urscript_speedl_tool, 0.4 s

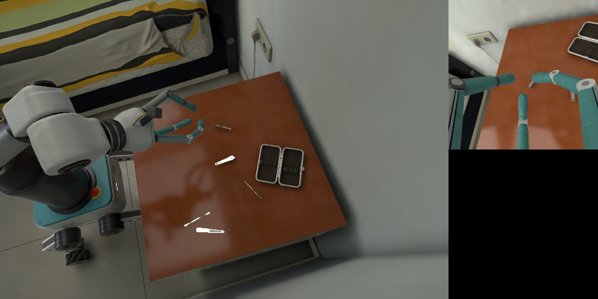R -127 544 315, 53 67 52, -3 63 -77, 29, tips 0 -21 200, 18 10 200, -18 10 200. Base. Camera 702, -9 92 39, 100 10 0

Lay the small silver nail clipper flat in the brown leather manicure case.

speedl(in_tool([-0.037, 0.062, 0.063, 0.00, 0.00, 0.00]), a=5)
rq_move(212)
set_thumb([0.000, 0.000, 0.000])
set_index([0.000, 0.000, 0.000])
set_middle([0.000, 0.000, 0.000])
set_base([0.000, 0.000, 0.000])
